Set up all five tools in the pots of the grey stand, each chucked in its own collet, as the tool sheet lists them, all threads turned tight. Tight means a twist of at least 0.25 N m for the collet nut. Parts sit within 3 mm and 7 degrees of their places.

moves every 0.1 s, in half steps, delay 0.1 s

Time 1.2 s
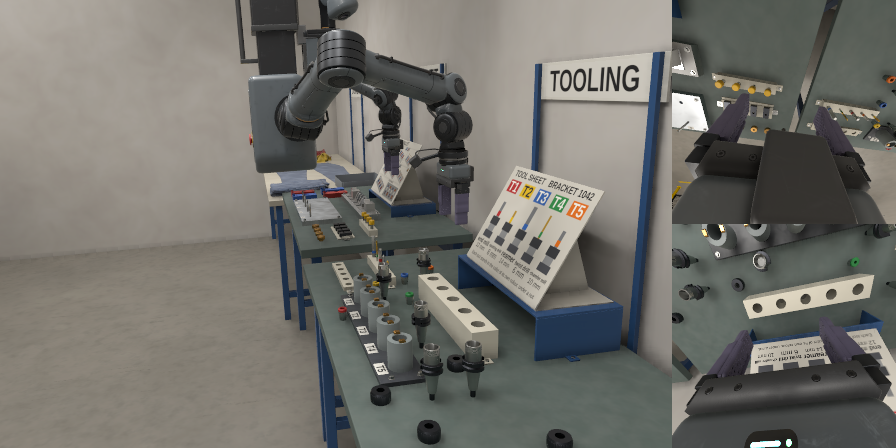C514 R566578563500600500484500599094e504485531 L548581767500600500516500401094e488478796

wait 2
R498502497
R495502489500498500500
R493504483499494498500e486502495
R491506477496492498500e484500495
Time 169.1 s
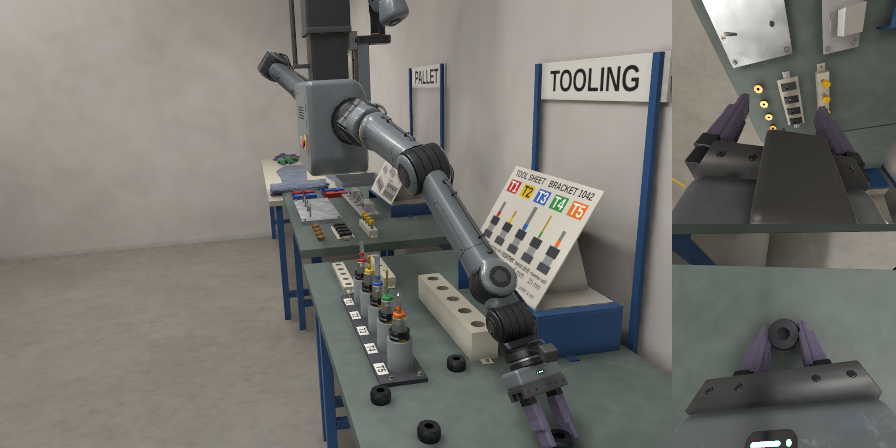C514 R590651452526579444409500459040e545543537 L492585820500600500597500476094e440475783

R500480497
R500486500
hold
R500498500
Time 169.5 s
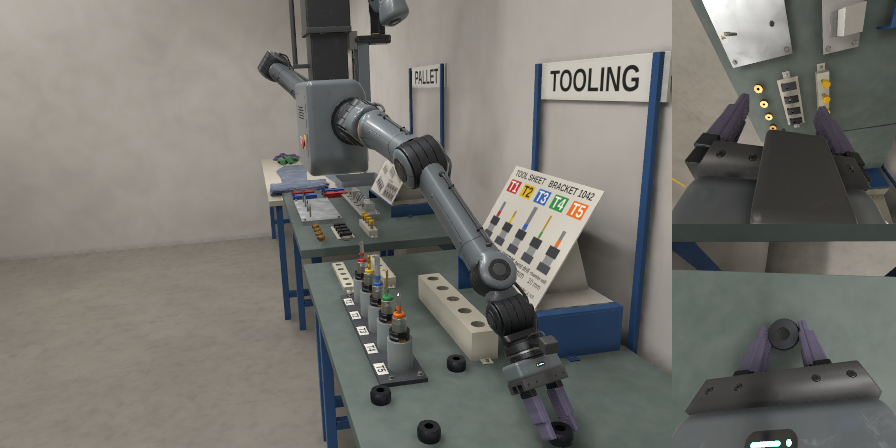C514 R590647452526578444409500459040e543539536 L492585820500600500597500476094e440475783

hold
hold
B495500500
B484500500
B469500500
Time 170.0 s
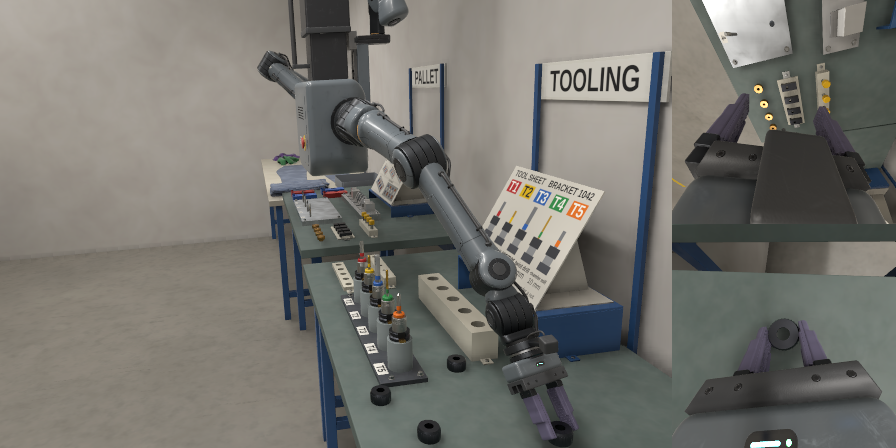C514 R590647452526579444409500459040e543538536 L491585820500600500597500476094e439475783

B455500500
B448500500
B448500500
B456500501
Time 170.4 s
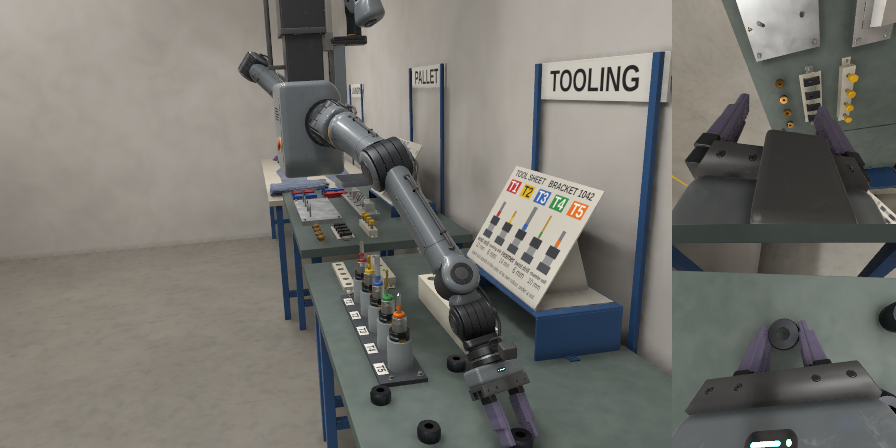C514 R569648448525579444409500459040e525538532 L471585816500600500597500476094e422475780

B468500501
B484500500
hold
hold
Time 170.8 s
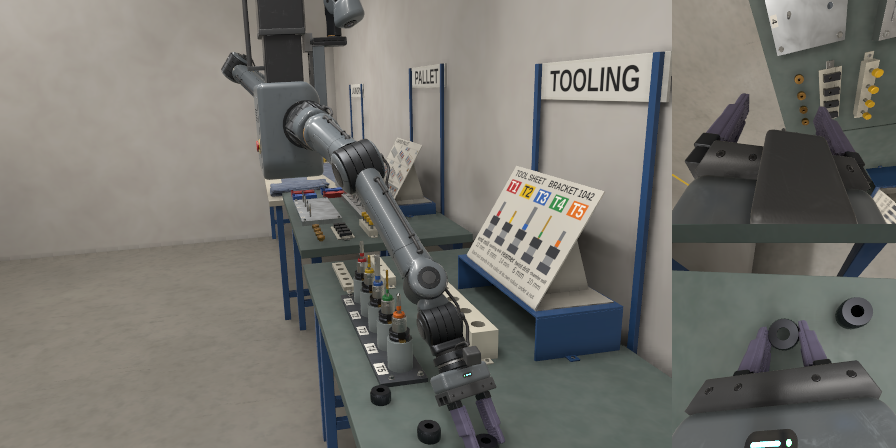C514 R557648446526579444409500459040e511538530 L458585814500600500597500476094e407475777

hold
hold
hold
hold
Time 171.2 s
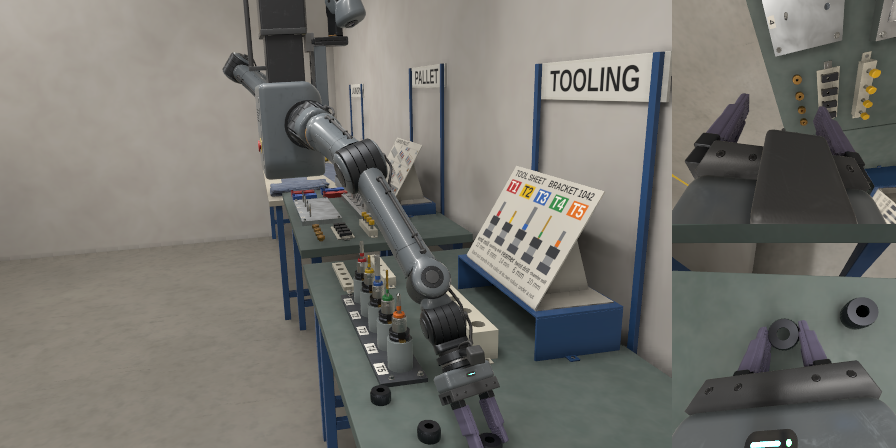C514 R558647446526579444409500459040e511538530 L460585814500600500597500476094e408475777

R499478506500508500500
R493454515500516500500
R486438532500520500500
R480432554500522500500
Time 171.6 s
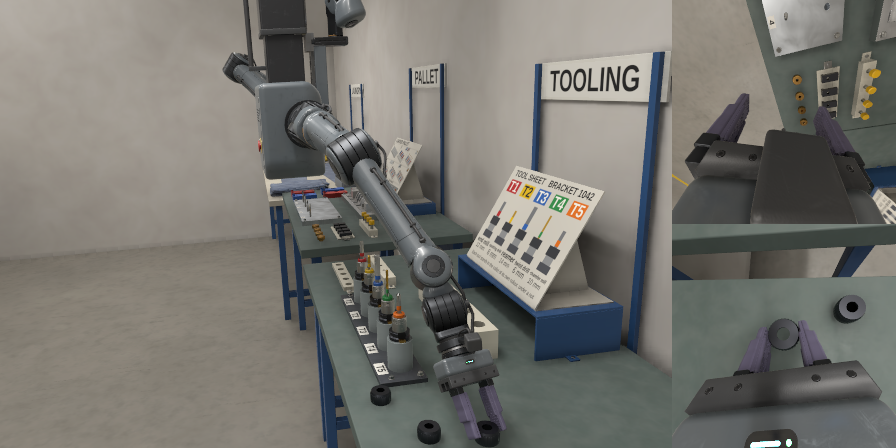C514 R557639450520578441405500468040e505529526 L460585814500600500597500476094e408475777

R477432571501524502500
R476438579501524502500
R476442582500524500500
R471448583500524500500
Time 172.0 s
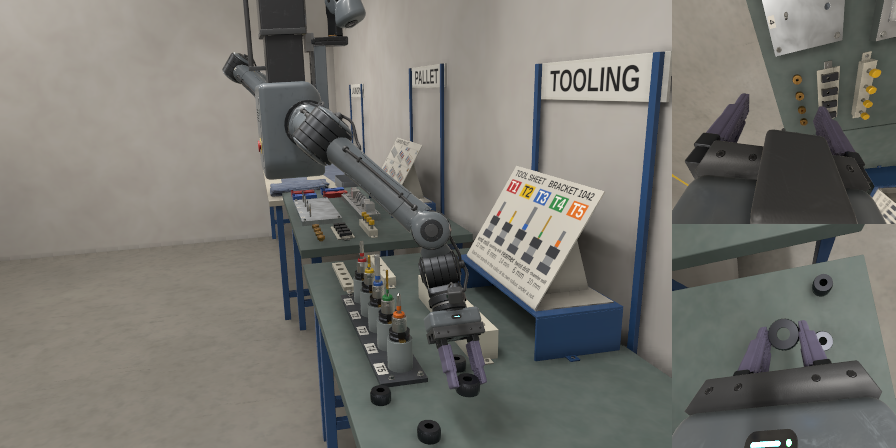C514 R551625467509579439401500486040e490520523 L460585814500600500597500476094e408475777

R471452586500524500500
R472454587500524500500e479498498
R470456588501524502500e492502499
R471458583501524502500e503504500
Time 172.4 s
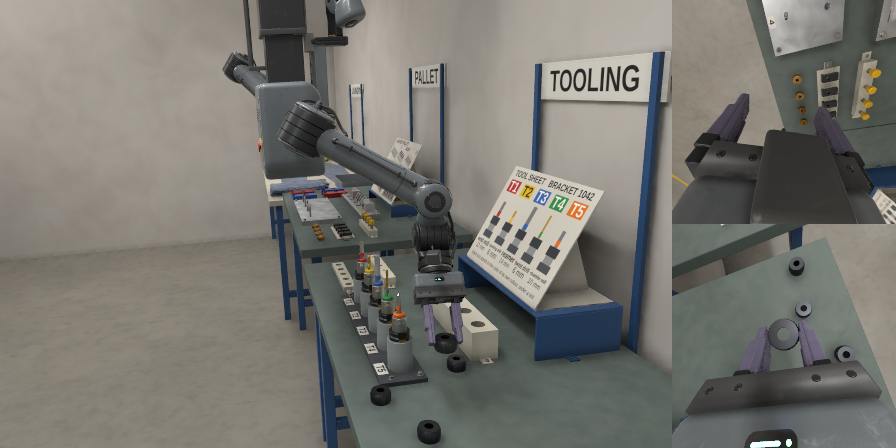C514 R546616484500579438400501501040e485518523 L459585814500600500597500476094e408475777

R479468560498518501500e512504499
R489480535498512501500e516498501
R492486526501508502500e513494501
R490488524501508502500e511492502
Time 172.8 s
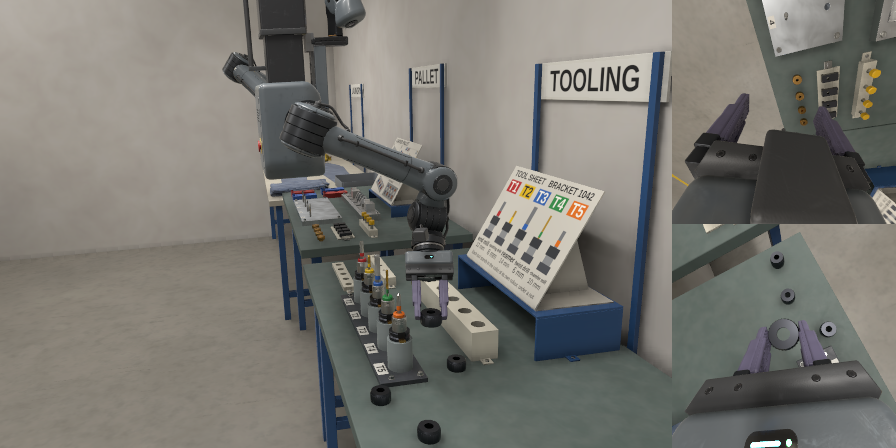C514 R541609496492579439401500513040e486518523 L460585814500600500597500476094e408475777

R490488524500508500500e514486502
R490488524500506500500e520476503
R490486524500506500500e524466505
R492486526500508500500e530460508
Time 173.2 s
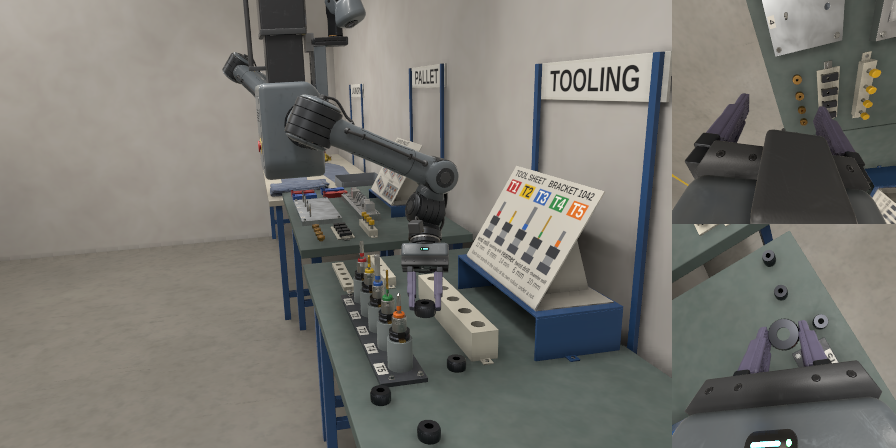C514 R539607502489579439402500518040e490512524 L459585814500600500597500476094e408475777

R491486529500508500500e531460509
R491486529500508500500e526464508
R490486527500508500500e527468510
R490486527501508502500e525468511
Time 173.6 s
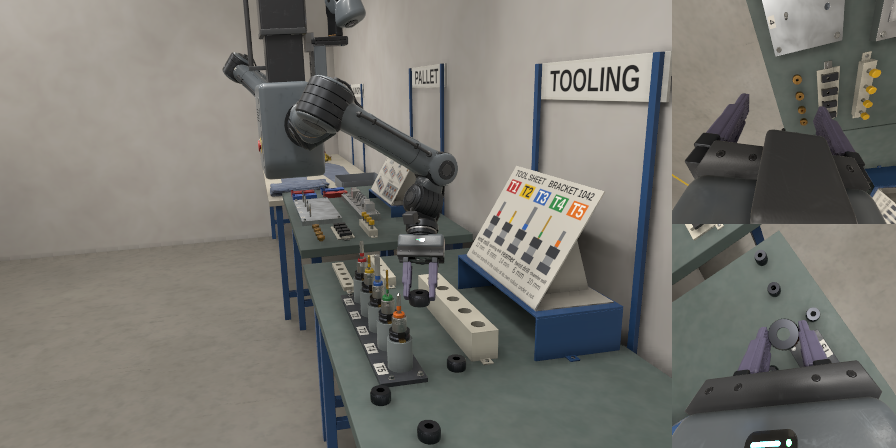C514 R537604507486579440403501524040e495506525 L459585814500600500597500476094e408475777

R490484527501508502500e527470513
R487478539500510500500e534458520
R481472556500514500500e544448527
R476468569500518500500e549446533
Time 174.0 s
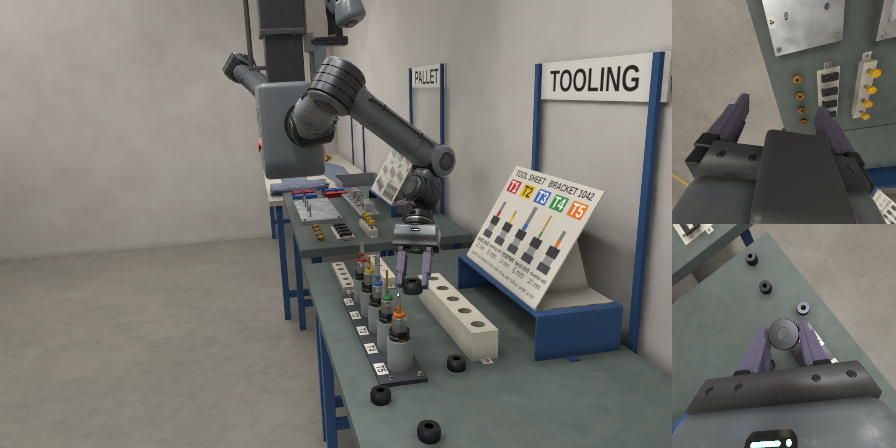C514 R535600515481579441405500531040e501498529 L459585814500600500597500476094e408475777

R473466579500522500500e551446539
R471466586501524502500e554440547
R470472588501524502500e560442555
R471486583500526500500e564450560
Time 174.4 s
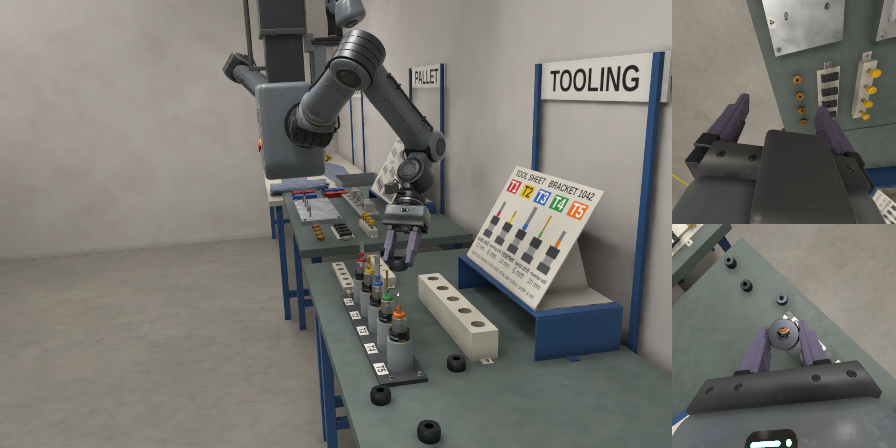C514 R529593533472579445411501545040e512485537 L459585814500600500597500476094e408475777

R474506566501526502500e558472552
R483520547501524502500e548492535
R492522526502518499500e533502521
R499518508502512499500e518502511
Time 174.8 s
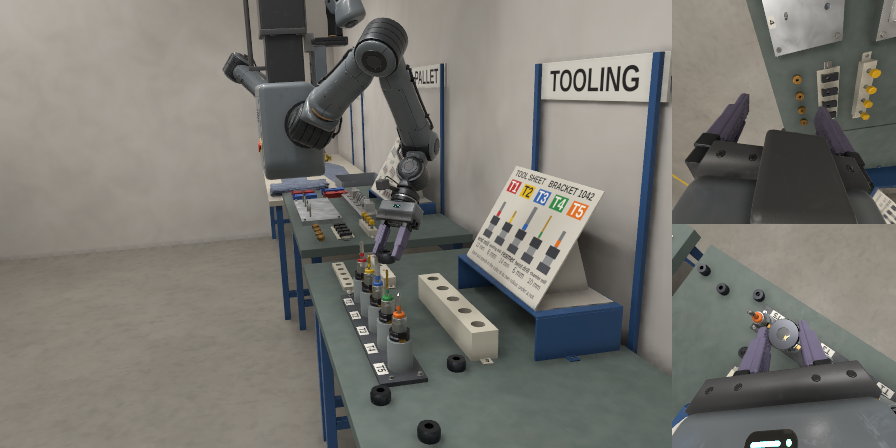C514 R524595547462579451421500561040e527479549 L460585814500600500597500476094e408475777

R500510500e508498507
R499502498500502500500e501500502
hold
hold
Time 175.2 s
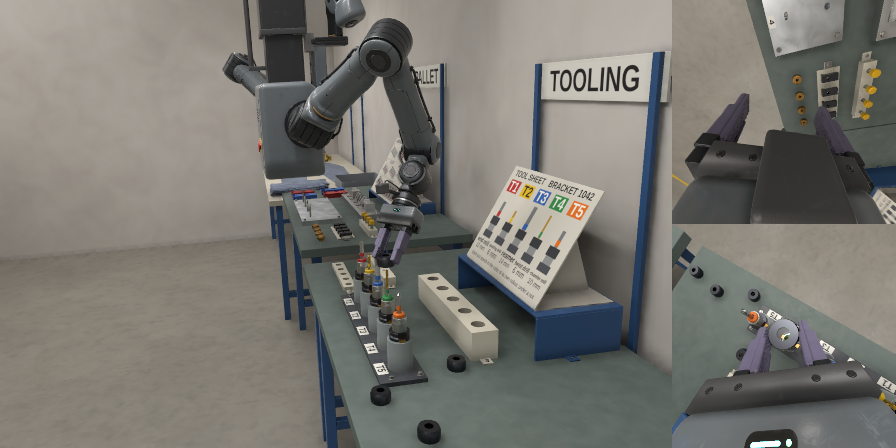C514 R524596547461579452423500564040e528479550 L460585814500600500597500476094e408475777

R503500500
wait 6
R502498499
hold
hold
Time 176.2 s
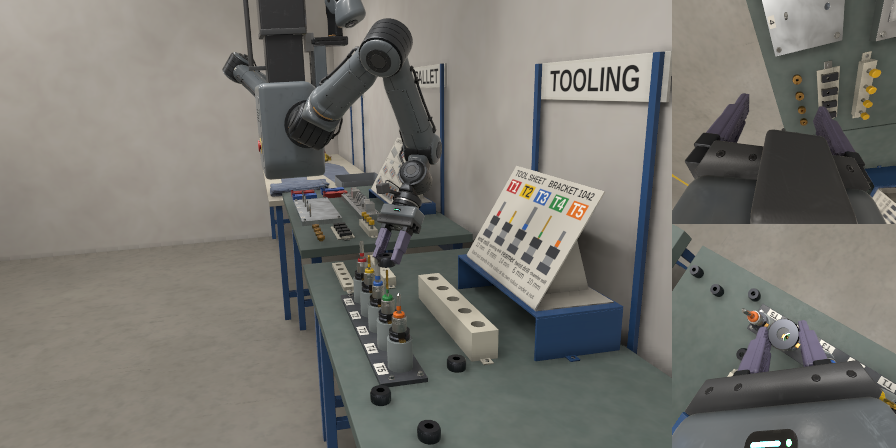C514 R524596547461579452423500564040e528479550 L459585814500600500597500476094e408475777

R500502500
R499516498
R500530497
R500536500
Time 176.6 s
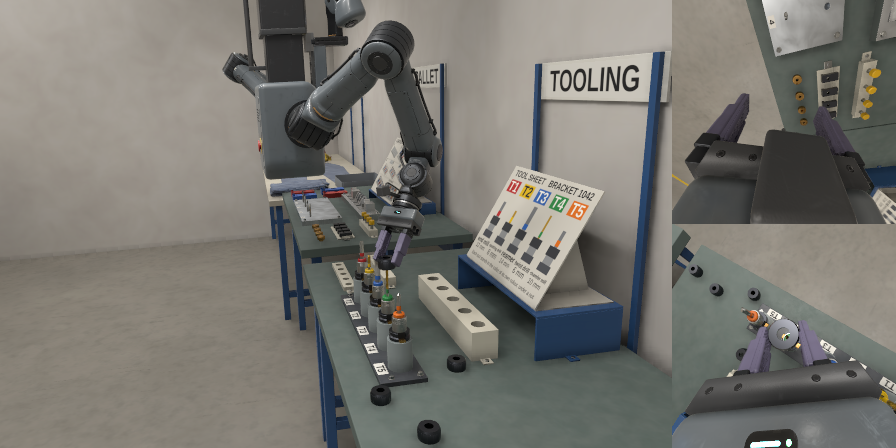C514 R524600546461579453423500564040e530482549 L459585814500600500597500476094e408475777

R500538500
R500538500
R500540500
R501540502
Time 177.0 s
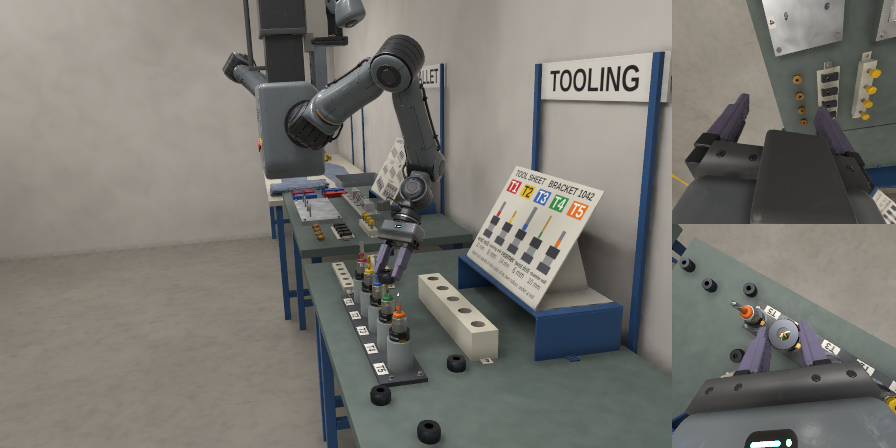C514 R524609546461579452423500564040e535489549 L460585814500600500597500476094e408475777

R500538500
R500532500
R500528500
R500522500
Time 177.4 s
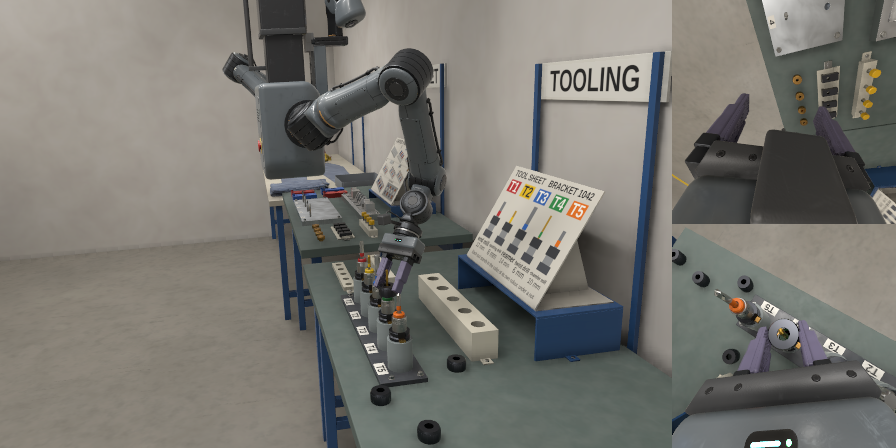C514 R524616546461579452423500564040e538495549 L459585814500600500597500476094e408475777

R500518500
R502516499
R501516502
hold
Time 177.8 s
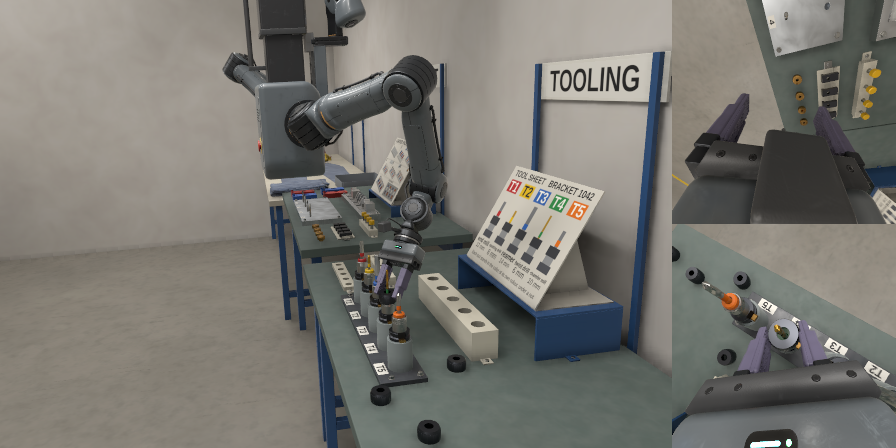C514 R524620547461579453423500564041e541499550 L459585814500600500597500476094e408475777

hold
R500502497
hold
R500502497500500500511
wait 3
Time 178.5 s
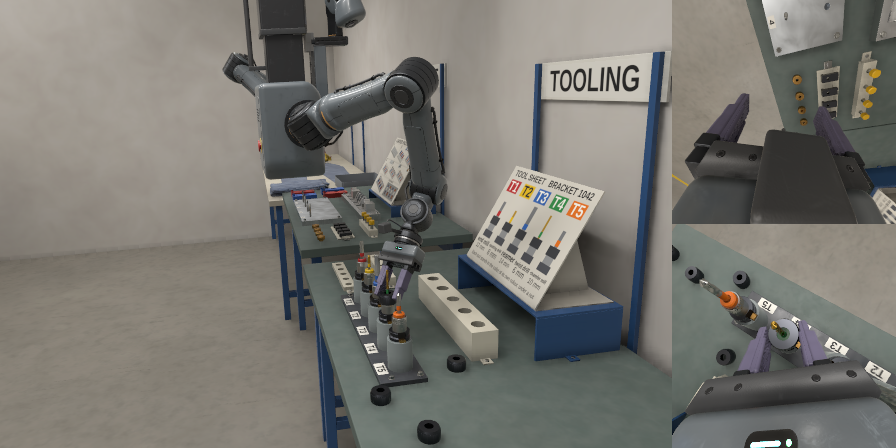C514 R524620547460578452423500564040e541499550 L460585814500600500597500476094e408475777

hold
hold
hold
hold
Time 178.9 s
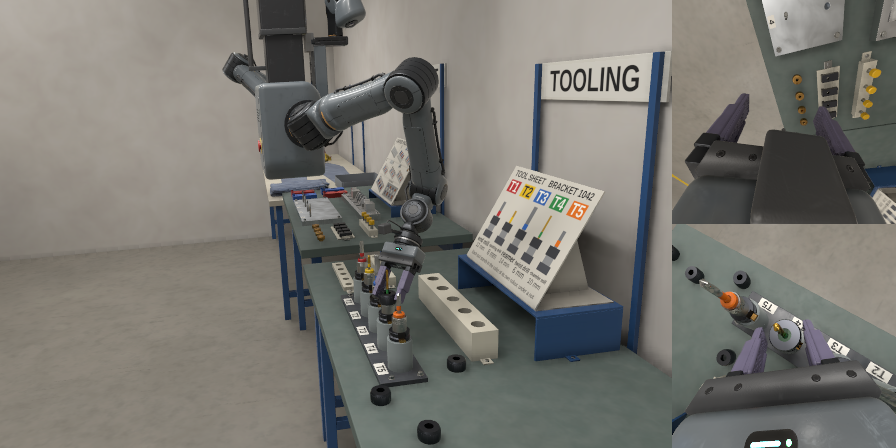C514 R524620546461579452423500564051e541499550 L460585814500600500597500476094e408475777

R500500500508500494500
R502500499517500485500e442478458
R499500498521500482500
R498500501525500480500
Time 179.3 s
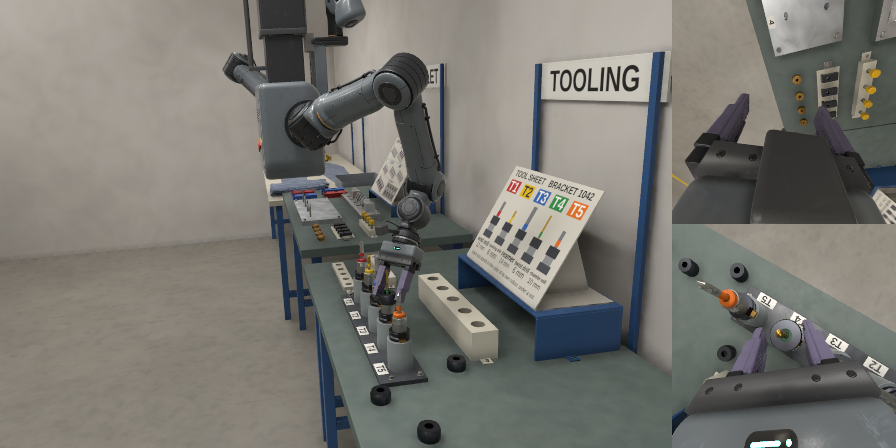C514 R524620546468586461423500564051e530495543 L460585814500600500597500476094e408475777

R501502504526500478500
R502502503525500480500
R501500502525500480500
R501500502526500478500
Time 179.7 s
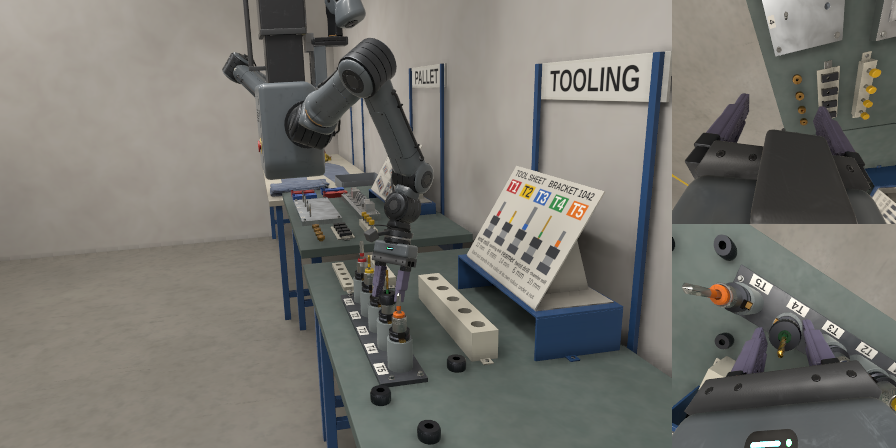C514 R525620547481595476423500564051e517489537 L459585814500600500597500476094e408475777

R498500501526500478500
R500500500525500480500
R500498500520500483500
R502498499513500488500
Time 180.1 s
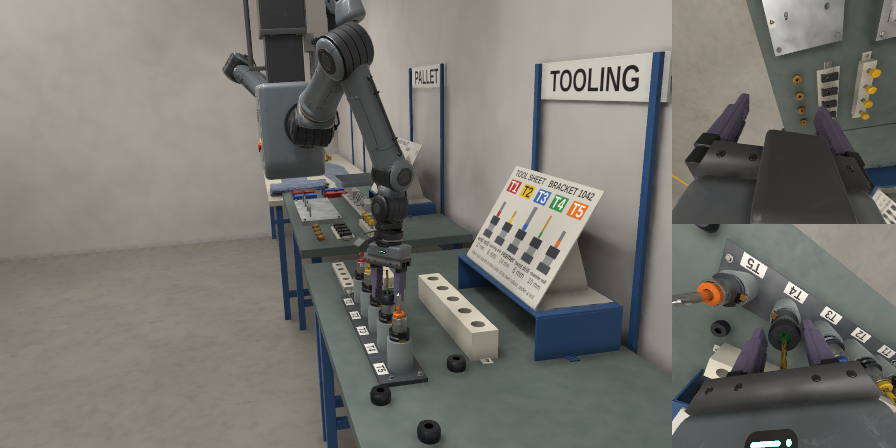C514 R525620547496600495423500564051e506480537 L459585814500600500597500476094e408475777

R501500502508500494500
hold
R500500500
hold
R499500498500494500500
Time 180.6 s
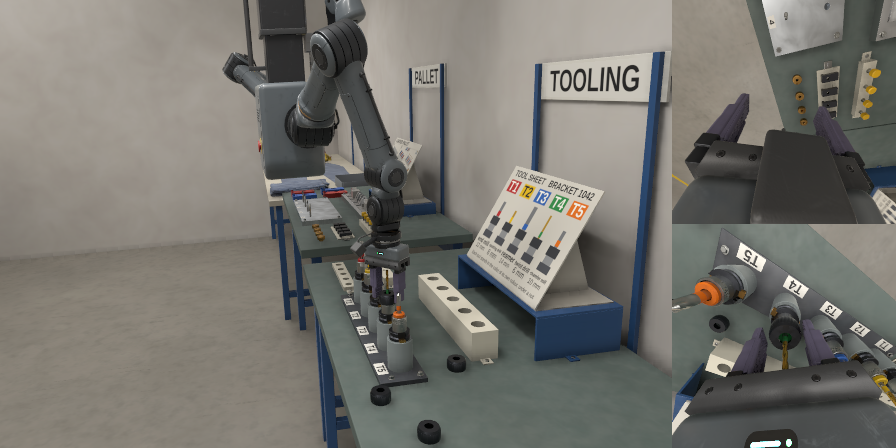C514 R525620547500600500423500564051e503479538 L460585814500600500597500476094e408475777

R500500500500456500500
R500500500500416500500
R500500500500400500500e521492512
R500500500500396500500
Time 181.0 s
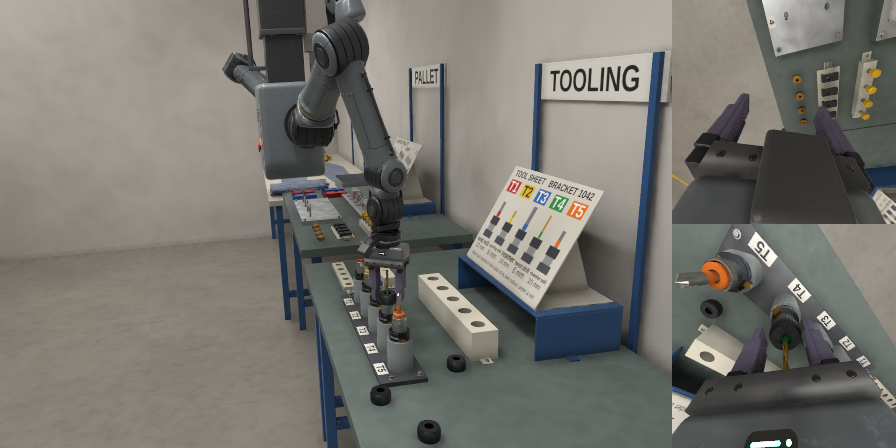C514 R525620547500600500403500526051e506478539 L460585814500600500597500476094e408476777

R500500500500394500500
R500500500500396500500
R500500500500396500500e524494512
R500500500500396500500
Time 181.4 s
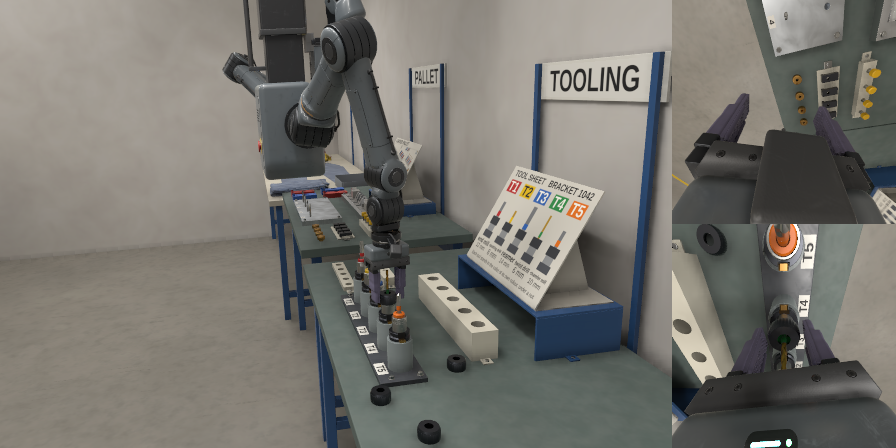C514 R525620547500600500409500458051e509477541 L460585814500600500597500476094e408476777

R500500500500396500500
R500500500500396500500
R500500500500394500500e523496515
R500500500500394500500
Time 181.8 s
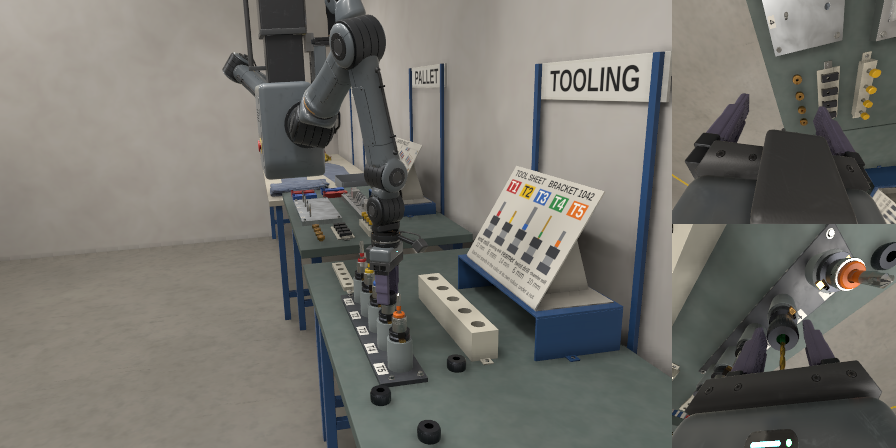C514 R525620547500600500477500403051e515475544 L459585814500600500597500476094e408475777

R501500502500396500500
R500500500500396500500e522496513
R499500498500396500500
R500500500502396499500
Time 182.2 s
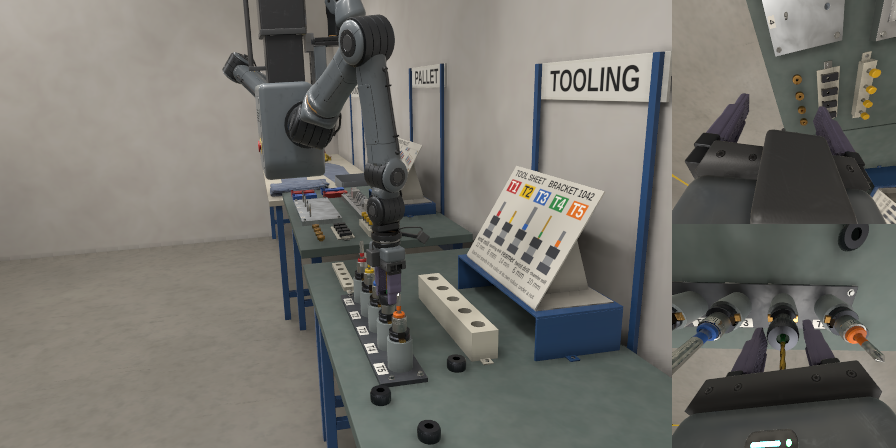C514 R525620547500600500546500411051e519475547 L459585814500600500597500476094e408475777

R500500500500396500500e525498517
R500500500500396500500
R501500502500396500500
R500500500500402500460e525500517
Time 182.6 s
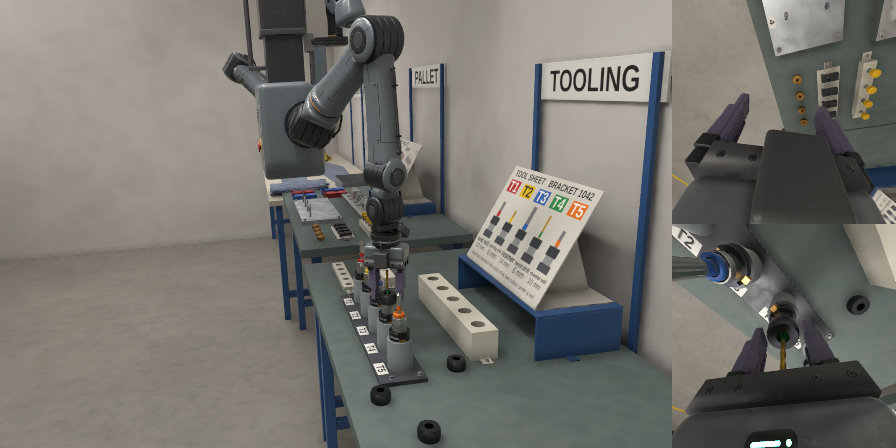C514 R525620547500600500598500480051e524475550 L460585814500600500597500476094e408475777

R500500500500432500460
R500500500500466500460
R499500498500486500500
hold
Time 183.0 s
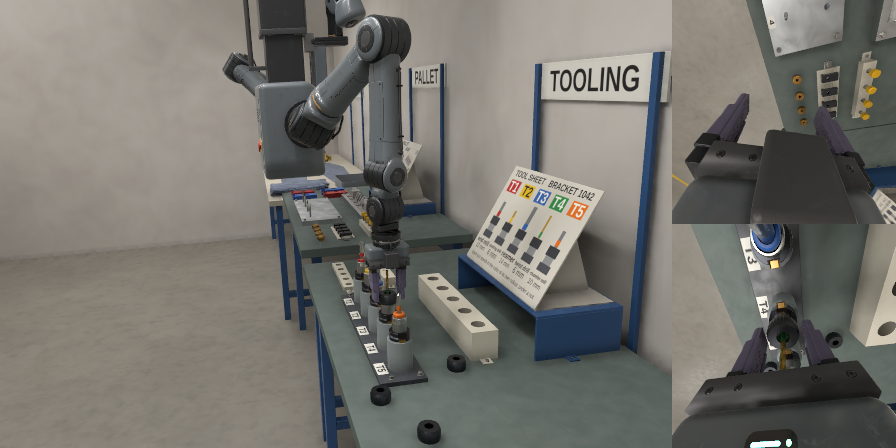C514 R525620547500600500597500522051e527475552 L460585814500600500597500476094e408475777

R500500500500500500460
hold
hold
hold
R500500500500546500500
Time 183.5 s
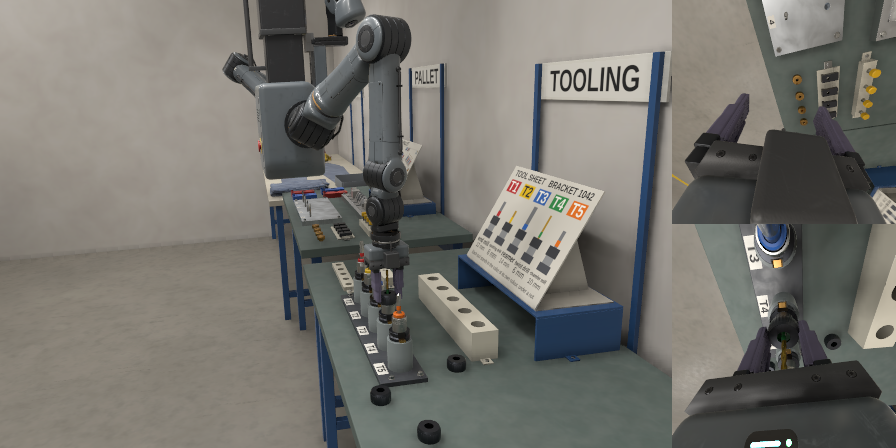C514 R525620547500600500597500524041e527475552 L460585814500600500597500476094e408475777

R500500500500592500500
R500500500500606500500e479498485
R502500499500606500500
R502500499500606500500
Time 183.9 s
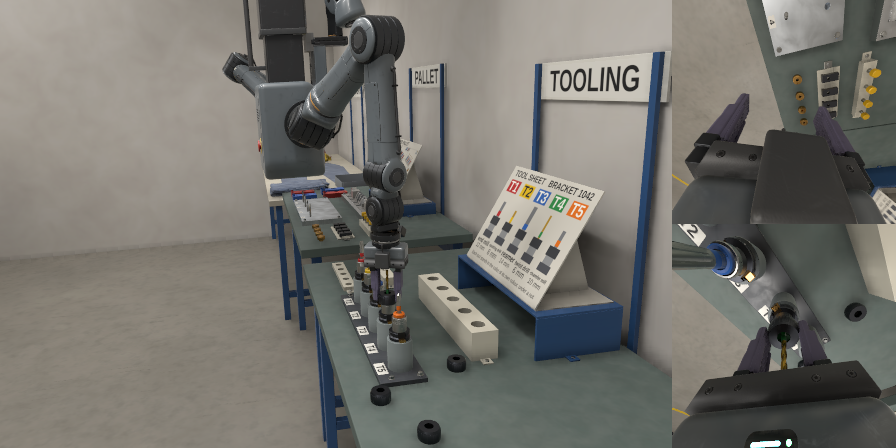C514 R525620547500600500588500452041e522475549 L459585814500600500597500476094e408475777

R502500499500606500500e478500487
R502500499500606500500
R503500498500608500500
R503500498499606498500e481502487
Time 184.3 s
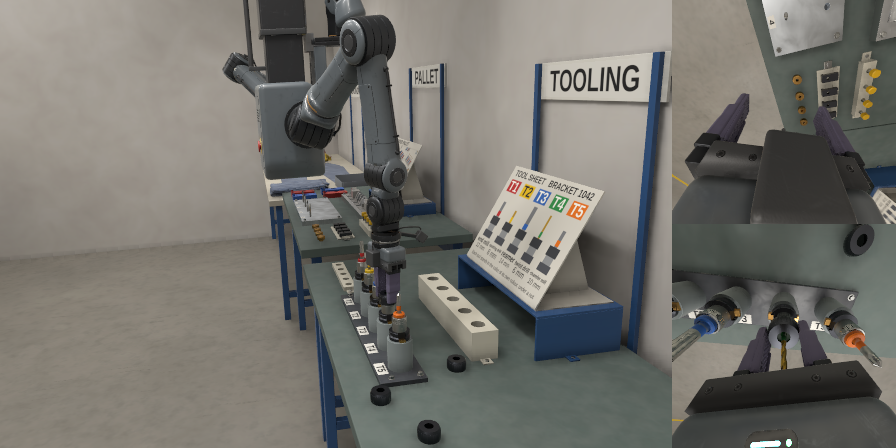C514 R524620547499600500525501403041e517475545 L459585814500600500597500476094e408475777

R503500498499606498500
R503500498499608498500
R503500498499608498500
R503500498499606498500e482504489
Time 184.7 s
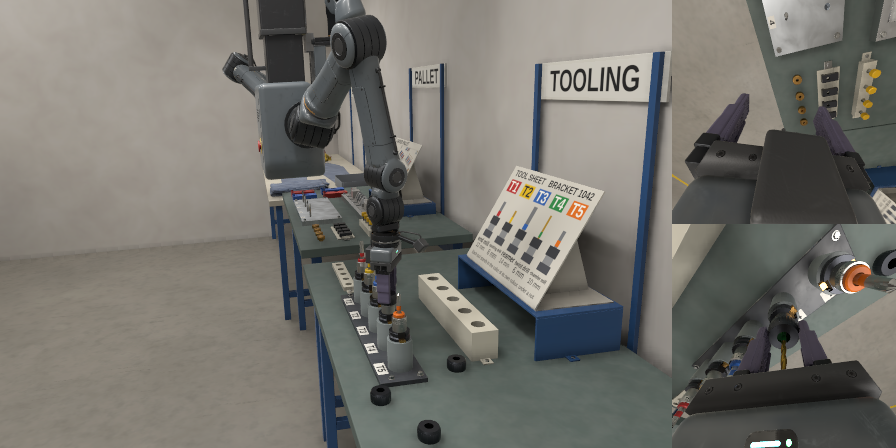C514 R524620547499600501446500416041e512476542 L459585814500600500597500476094e408475777

R502498496499606498500
R502498496499606498500
R502498496497606500500
R502498496498608501500
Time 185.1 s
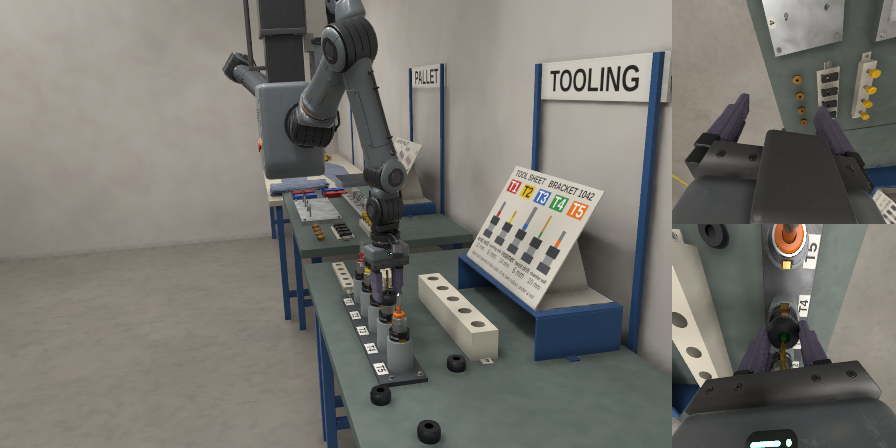C514 R525620547500600500402500480041e507477540 L459585814500600500597500476094e408475777

R502500496500608500500e484504492
R500500497499606498500
R500500497499606498500
R500498497499608498500
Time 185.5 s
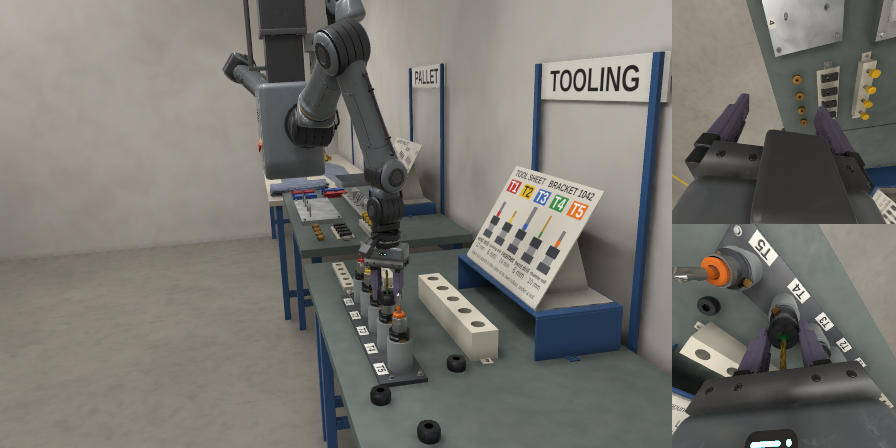C514 R525621547500600500413500549041e505478538 L460585814500600500597500476094e408475777

R500498497500608500500
R500498497500606500500e488504494
R500498497500606500500
R500498497497606500500
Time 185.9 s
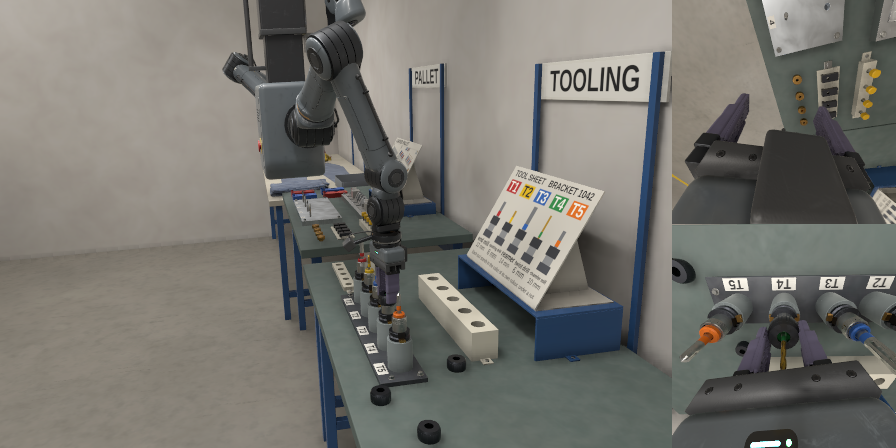C514 R525621547500600501476499597041e501480536 L459585814500600500597500476094e408475777

R499498498497608500500
R499498498500608500500
R499498498500600500510
R499498498500568500500
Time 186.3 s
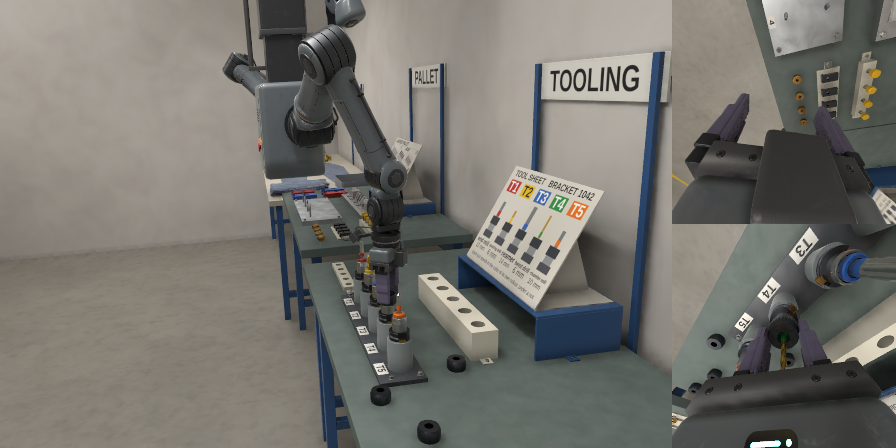C514 R525621547500600500554500584041e497482534 L460585814500600500597500476094e408475777

R500498500500534500500
R500498500500514500500
hold
hold
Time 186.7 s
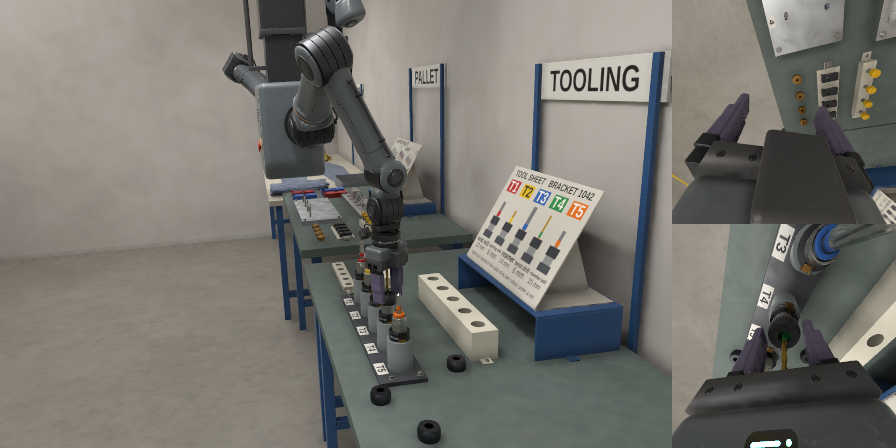C514 R525620547500600500574500568051e495482534 L460585814500600500597500476094e408475777

hold
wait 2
R500500500500454500500e512494506
R500500500500408500500
R500500500500394500500
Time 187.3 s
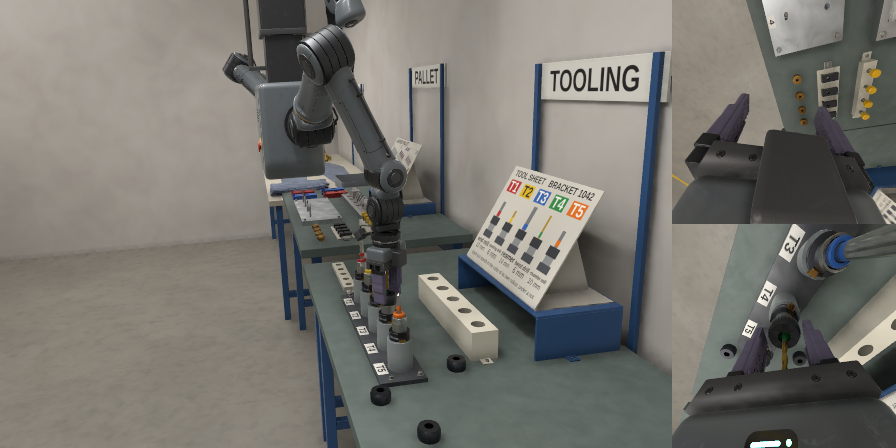C514 R525620547500600500555500583051e496482534 L459585814500600500597500476094e408475777

R500500500500392500500
R500500500500392500500
R502500499500392500500
R500500500500392500500e520490510
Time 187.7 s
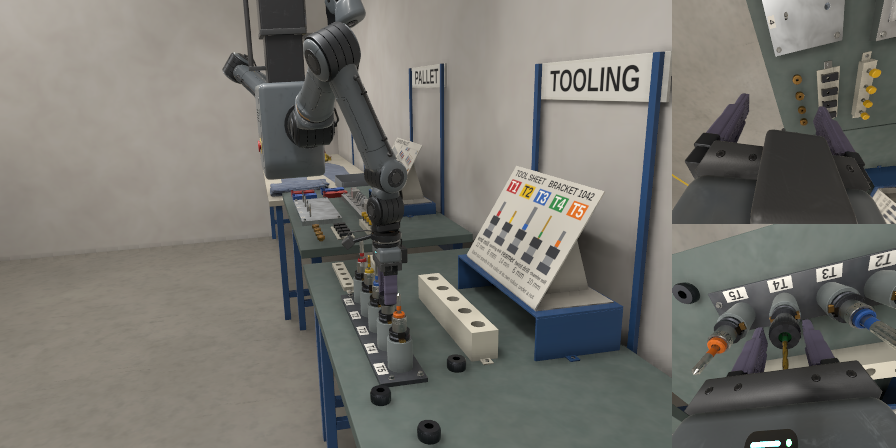C514 R525620547500600500466500594051e500480536 L460585814500600500597500476094e408475777

R500500500500392500500
R500500500500392500500
R500498500500392500500
R500498500500392500500e521490512
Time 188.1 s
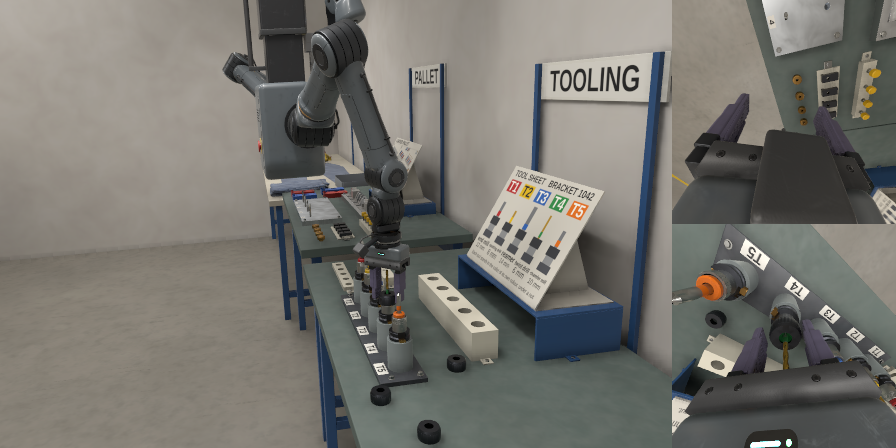C514 R525620547500600500412500548051e503479538 L460585814500600500597500476094e408475777

R500500500500392500500
R500500500500392500500
R500500500500394500500
R500500500500392500500e522494513
